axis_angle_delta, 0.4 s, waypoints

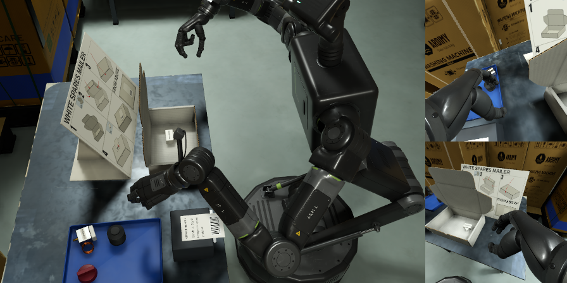R 413 -285 962, 0 58 -82, 100 0 0, 29, tips 15 25 124, 24 69 125, 6 69 125, -10 40 66, -21 39 60. L 563 220 885, 11 -28 -95, -98 -19 -6, 58, tips 15 -10 124, 24 -84 125, 6 -83 125, -10 -40 66, -22 -39 59. Base. Camera 467 879 1852, -7 -65 -76, -99 10 0

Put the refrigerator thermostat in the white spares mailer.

right position: 0.0 0.0 0.0; gripper: 3.0; thumb: 0.0 0.0 0.0; index: 0.0 0.0 0.0; middle: 0.0 0.0 0.0; ring: 0.0 0.0 0.0; little: 0.0 0.0 0.0
left position: 10.3 5.6 -0.3; rotation: 0.64 0.02 0.77 7.0; gripper: 5.9; thumb: 0.0 0.1 0.0; index: 0.0 0.0 0.0; middle: 0.0 0.0 0.0; ring: 0.0 0.0 0.0; little: 0.0 0.0 0.0
